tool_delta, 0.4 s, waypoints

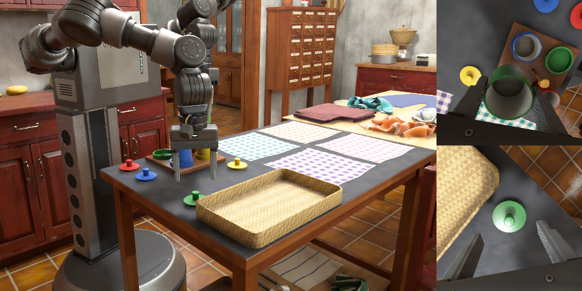R -60 342 846, 0 100 0, -99 0 -10, 75. L -59 231 1105, -5 100 -7, -76 1 65, 59. Base. Camera 418, 0 30 95, 100 1 0

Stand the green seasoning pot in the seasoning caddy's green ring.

R500500500 L536610507495500545491 B500500500
